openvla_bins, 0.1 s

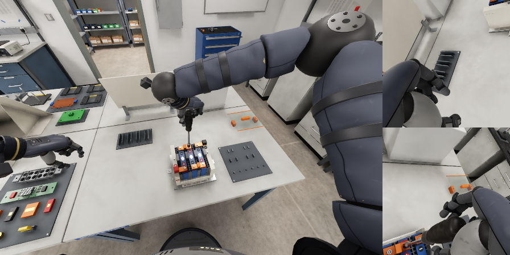R -13 -35 535, 1 67 74, 55 -62 56, 44, tips 14 17 124, 24 76 125, 6 76 125, -10 40 63, -21 39 59. L -418 115 481, 0 67 74, -53 63 -57, 19, tips 15 -23 125, 16 -70 125, 6 -43 74, -10 -40 66, -21 -39 59. Base. Camera 676, 0 -67 -74

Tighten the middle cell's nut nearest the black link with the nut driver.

128 128 128 127 99 95 117 128 128 128 128 128 128 128 128 128 128 128 129 128 128 128 128 128 128 128 128 128 49 128 128 128 128 128 128 128 128 128 128 128 128 128 128 128 128 128 128
